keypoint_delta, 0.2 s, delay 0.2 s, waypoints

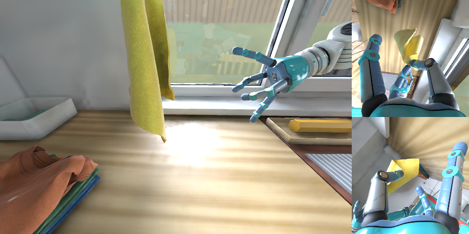R 162 103 299, -88 47 2, -3 -1 -100, 41, tips 0 -27 123, 93 0 111, 0 27 123, -96 0 108. L -57 -100 294, -1 100 0, -81 -1 59, 1, tips 0 8 120, 75 0 122, 0 -6 119, -75 0 121. Base. Head 0 30. Camera 275, 0 50 87, 100 0 0

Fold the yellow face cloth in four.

R501500501499500495500500504t500500500i502500498m500500500r500500500 L500501500503499497496499503t500489493i500500500m500516489r500500500 B500500500 E500500
